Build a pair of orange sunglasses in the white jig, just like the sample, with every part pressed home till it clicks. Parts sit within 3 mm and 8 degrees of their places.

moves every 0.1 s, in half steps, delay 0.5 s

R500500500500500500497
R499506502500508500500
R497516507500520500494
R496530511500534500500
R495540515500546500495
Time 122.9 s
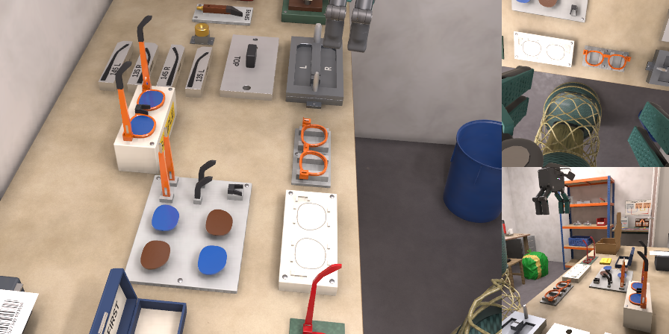C543 R533594421500600501523499597112e618493493

R494546518500552500500e499492469
R492546520500554500494e497492468
R492548520500556500500e495492462
R492548520500556502495e496492458
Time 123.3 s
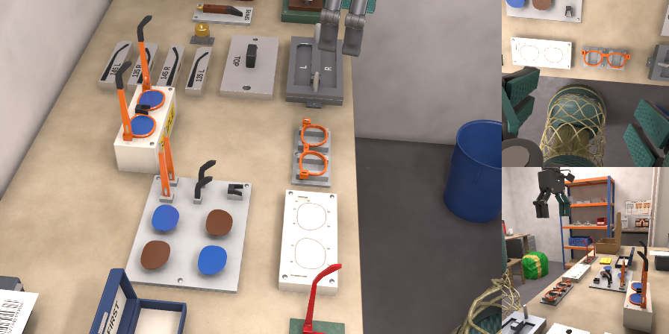C543 R533597422500600500533500594104e618492492

R492546518500554502500e494494456
R492544518500554500495e491496455
R492546520500554500500e489498453
R492548520500554500494e487500454
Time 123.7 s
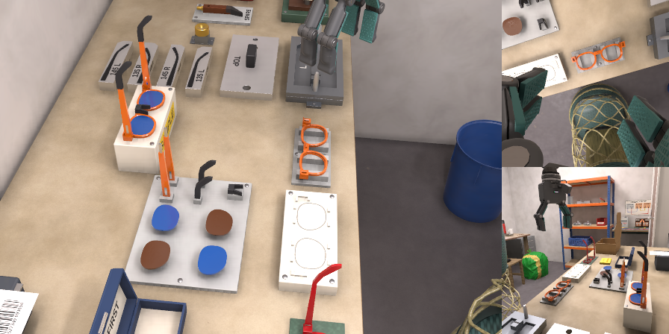C543 R531607426500600500567500574092e618490485

R494556520500554500500e479506454
R494570520500554500494e470512452
R493584516502544500500e456522455
R496594509502528501500e446530463
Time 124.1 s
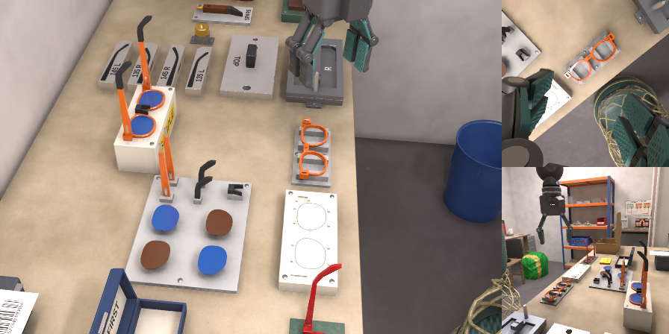C543 R530617430500600500592500540081e616489476

R499582504500516502500e453530474
R500560502
R500532500
R500510500500500500497
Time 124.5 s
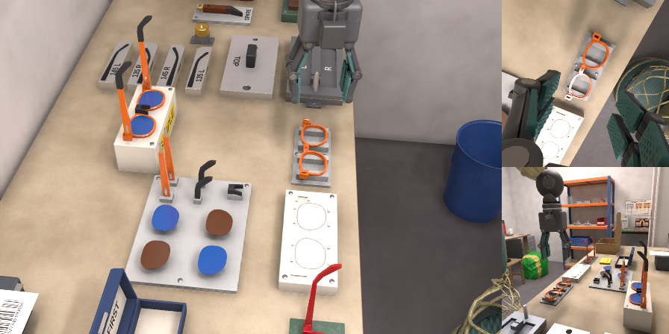C543 R528631435500600500600500500068e612490466

hold
hold
R500500500
hold
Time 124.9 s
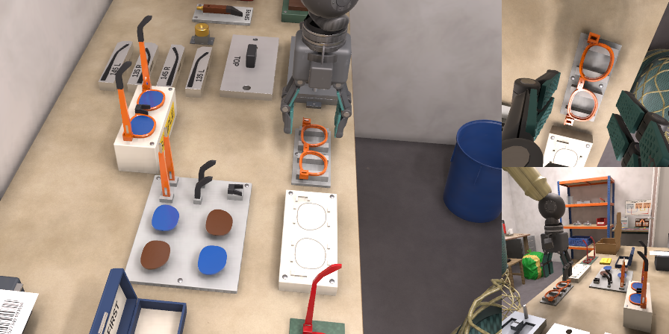C543 R528647436500600500599500490068e602497460

hold
R502504500500500500494
R505524503
R507546504500500500494
R507552503
R504542501
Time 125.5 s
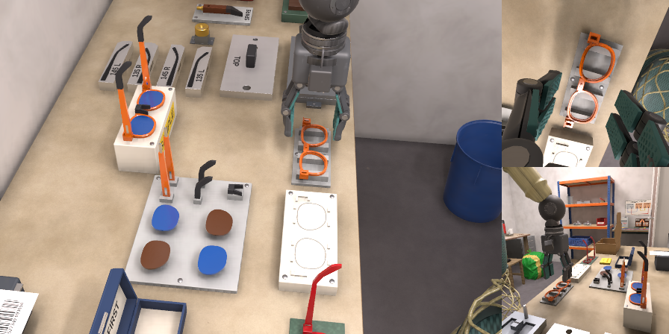C543 R528648436500600500599500490065e601497460

R502522500
hold
hold
hold
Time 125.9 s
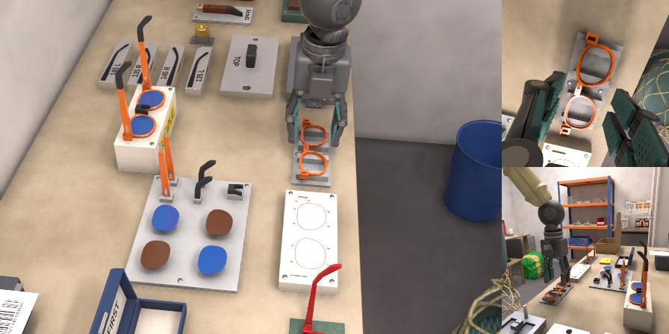C543 R529653436500600500599500490056e598499459

R500500500500500502484
hold
hold
hold
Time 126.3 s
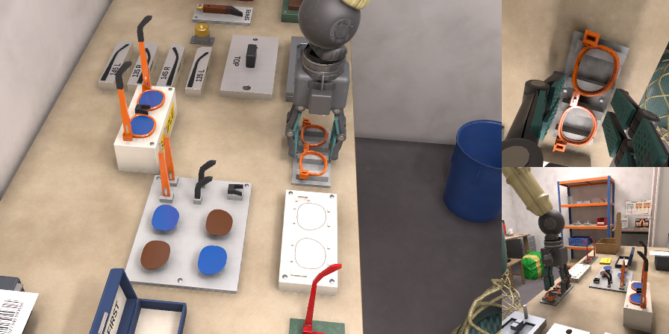C543 R529659436500600500599500490056e594502457

hold
hold
R501476496
R499454486e527478508
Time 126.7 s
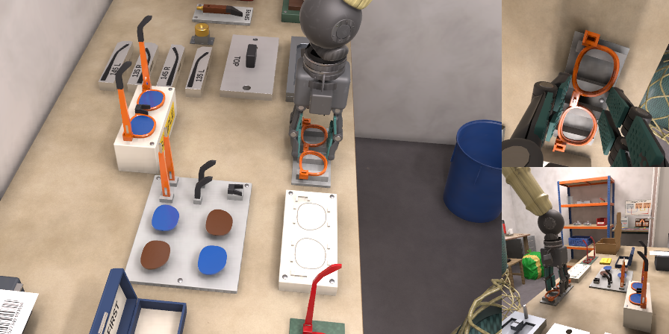C543 R529659436499600500599501490043e594502457

R497454453
R493472419
R490488398500498498500
R491496391e491512436
R492498395e490514439
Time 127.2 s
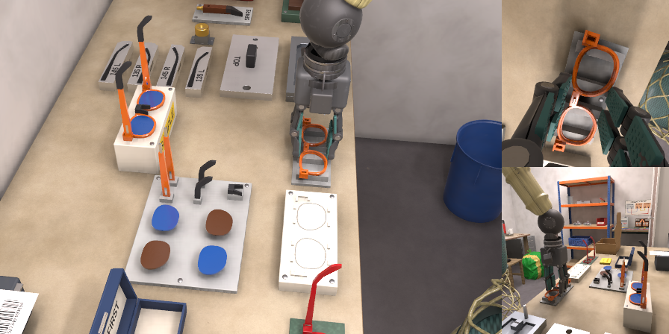C543 R529657436500600500599500490043e596501457

R490500396e485518454
R489500394e473524482
R491504403e464530502
R493514438e463528511
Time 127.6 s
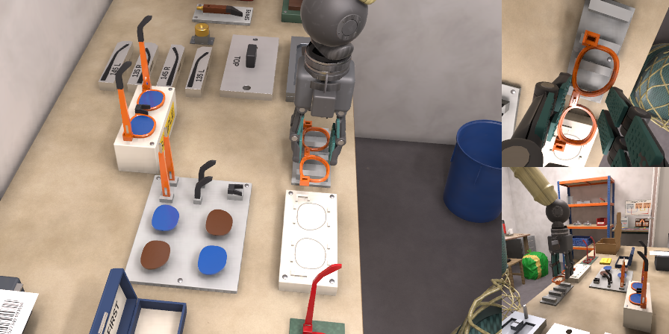C543 R528650421500600501600500490043e598499449

R497526470e472524505
R499520488e486514501
Re496504501
hold
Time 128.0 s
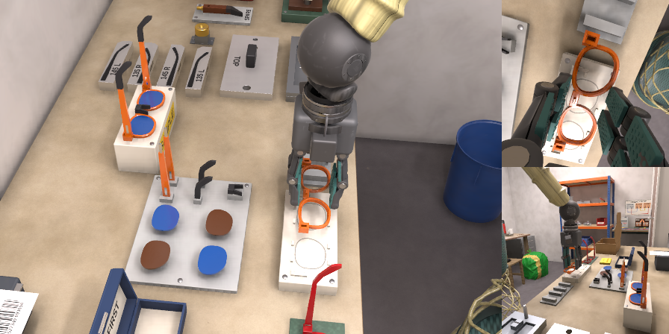C543 R526650398500600501600500491043e595503438

hold
R499510502
R499518504
R499518502
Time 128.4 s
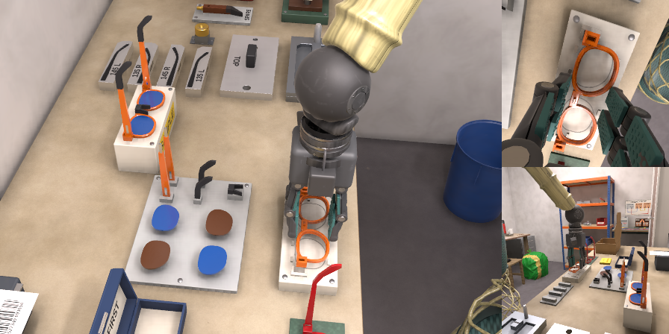C543 R525654389500600500600500491043e589508439

R500512500
hold
hold
hold
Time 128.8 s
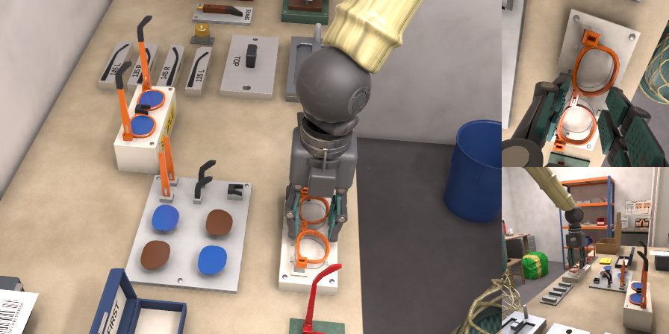C543 R525654389500600500600500491043e589508439

R500500500500498500510
hold
hold
hold
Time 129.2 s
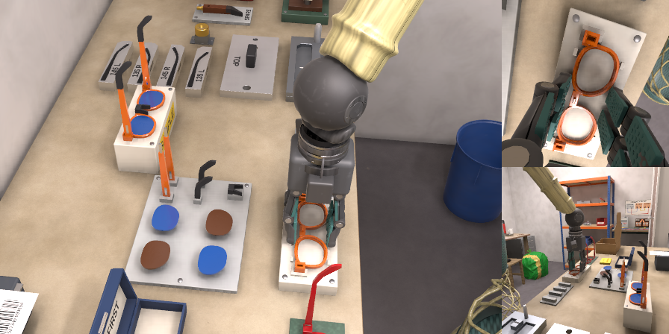C543 R524657389500600500600500491043e588509438

hold
hold
R494476501
R480456503
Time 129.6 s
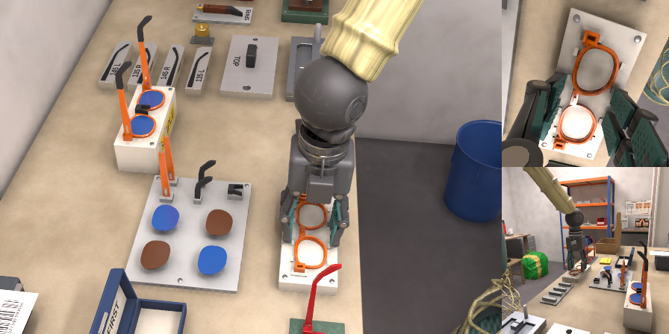C543 R524657389500600500600500491053e588509438

R446462507e489508521
R410482511e462534521
R391496516e451548518
R390496514e449552512
R392494513e449556510
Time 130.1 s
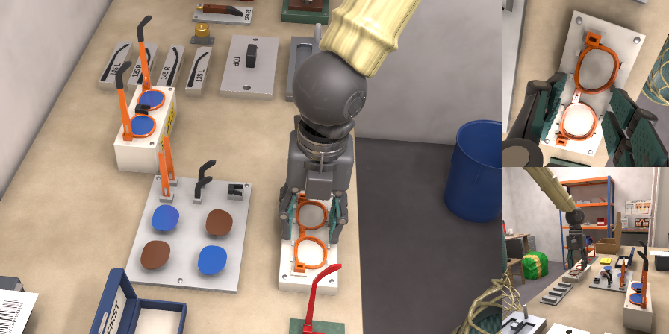C543 R523654389500600500600500491053e588509438

R392496513500502502500e450558506
R392500513e451562501
R398502512e454564498
R422508510
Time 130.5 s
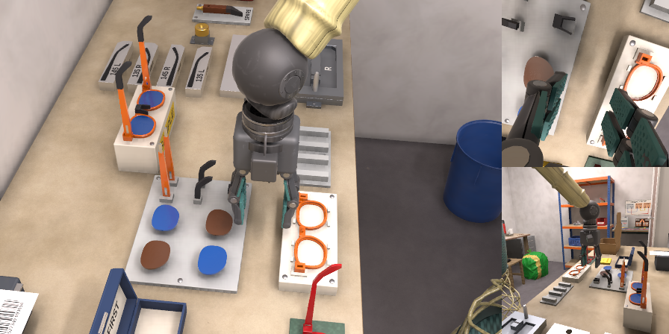C543 R504650392501600500600499491053e582514443

R450514506
R478510501
hold
hold
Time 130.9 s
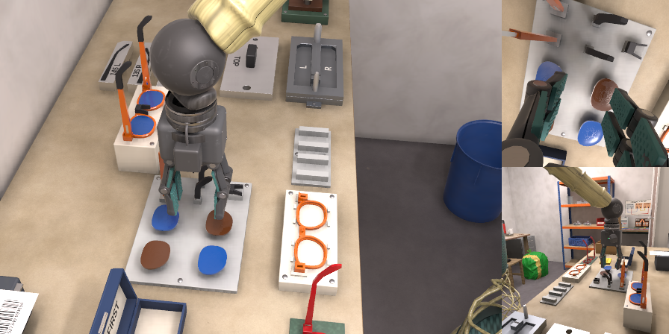C543 R481649395501600500600499490053e571527445

hold
hold
R500516500500500500495
R498530500500500500494
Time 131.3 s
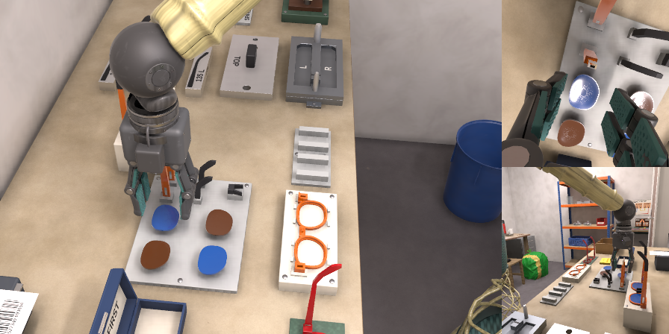C543 R471651396500600500600500490053e565536444

R498534500
R500524500
R502512500
hold
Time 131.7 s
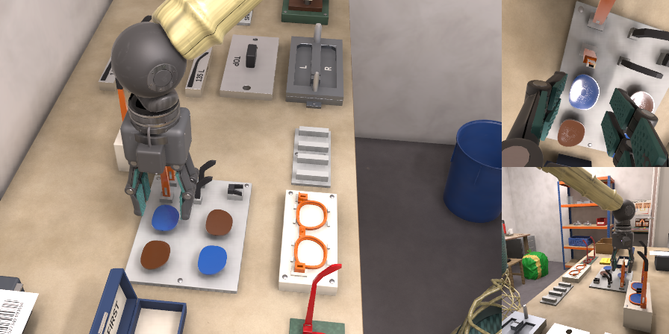C543 R471652396500600500600500490053e566536444

hold
hold
R500500500500500500489
hold
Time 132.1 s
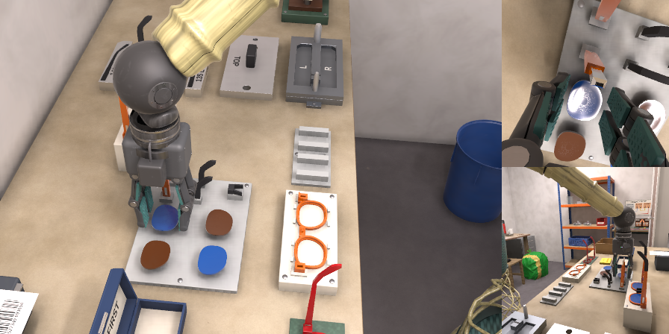C543 R471658396500600500600500490047e564539443

hold
hold
hold
hold
R509476496
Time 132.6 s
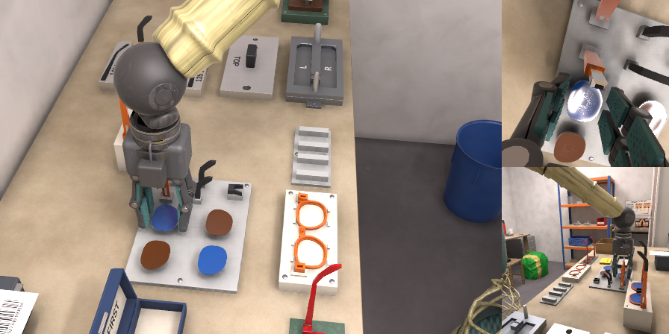C543 R471658396500600500600500490039e564539443

R523458493e520466506
R557462482e531448503
R591484474e544436494
R605496467e548436485
R609498466e547440483
R608498468e547444481
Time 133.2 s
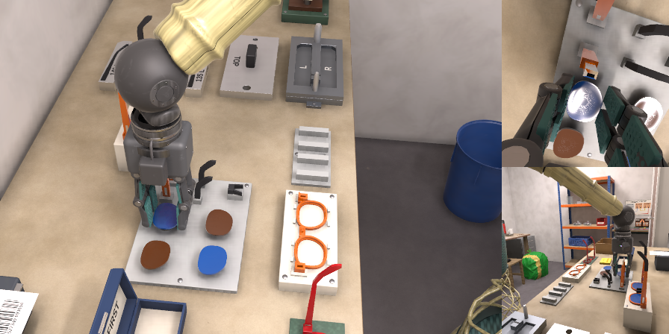C543 R472655395500600500600500490038e564538443

R608500468e546448479
R606502469e539458493
R600504470e530468505
R575510480e519482502
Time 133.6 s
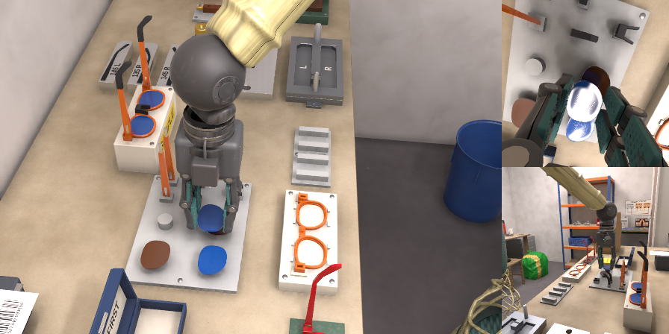C543 R491652390499600500600501490038e573525442

R549514488e509492494
R525512494
hold
hold
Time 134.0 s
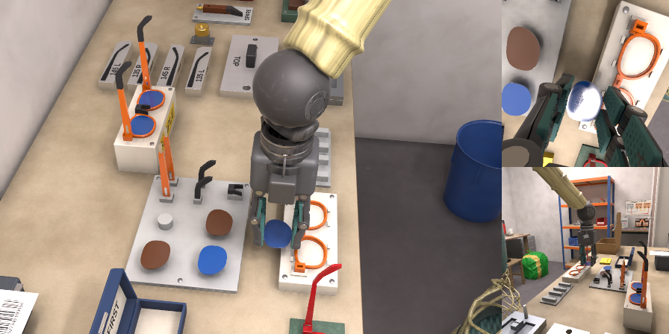C543 R515652383499600500600501490038e583513438

hold
R500508498e491508506
R500514498500498500500e484514512
R500514500e485514514
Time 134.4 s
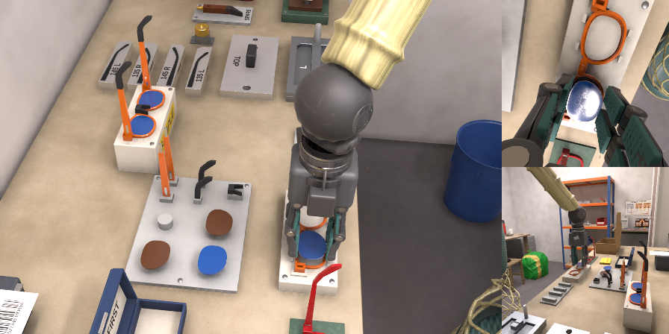C543 R524654381500600500600501490038e587510437

R500508502e489510513
Re494506508
R500500500
hold
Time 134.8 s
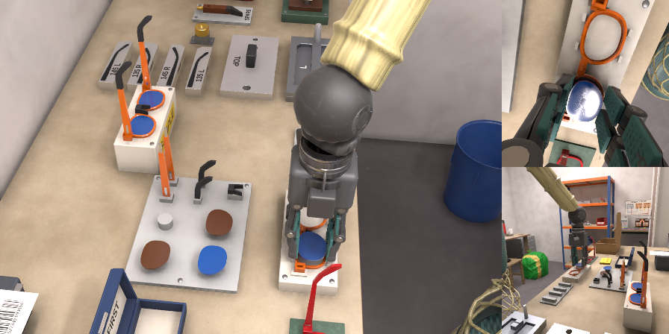C543 R524655380500600500600500491038e586511438

hold
R500500500500500500507
hold
hold
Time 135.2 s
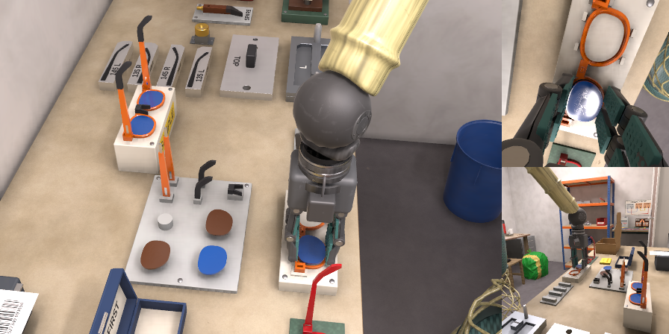C543 R524657381500600500600500491038e584513440

hold
hold
hold
R501490506506500499476
R503482514512500499463
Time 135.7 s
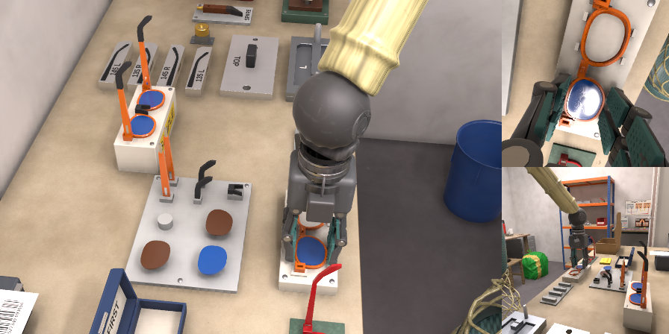C543 R524657381500600500600500491045e583513440

R505486519518502498500e510494481
R505498521522502497480e497504486
R502512516516500498500e488514493
R502520508508500500500e484516500
R502520501e483516508
R502518501e484516510
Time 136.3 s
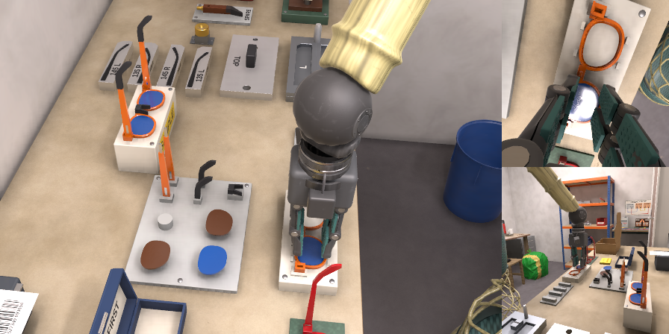C543 R524654383500600506600500491014e585512438

R500522500e486516503
R500528500501500498497
R500530500
R502534500
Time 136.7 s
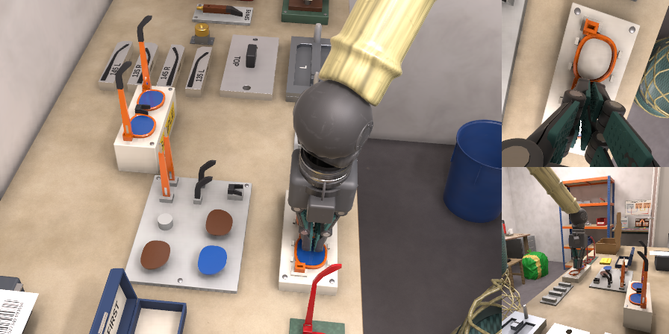C543 R525656386501599515600500490003e583514437

hold
hold
hold
hold
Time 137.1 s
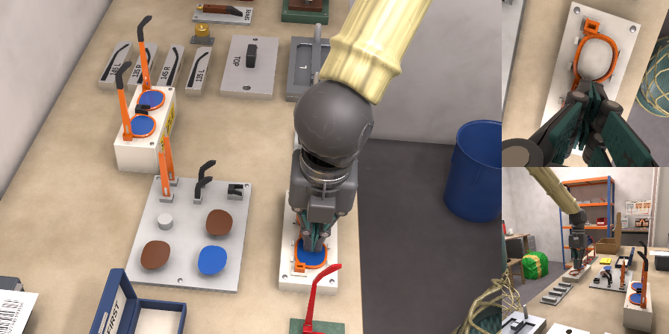C543 R525657386501599514600500490000e581515440

R502508500504500499506
R496484499502500500515
R467464489498500500500e498500517
R436454480492500502520e480516527
R412472474488500501500e464534523
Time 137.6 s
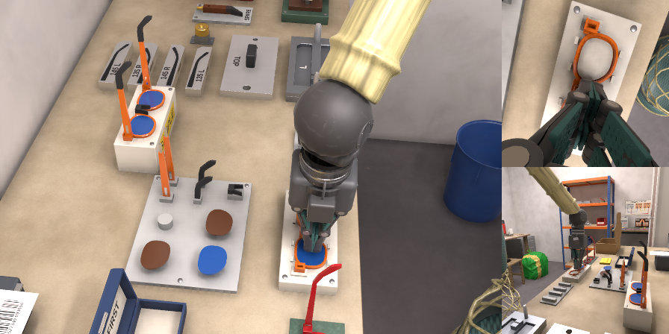C543 R525657386501599513600500490000e581515441

R400490468488500501517e451552511
R396500467488500501500e450562506
R401502472488500501504e453564503
R426510485492500502500e465550500
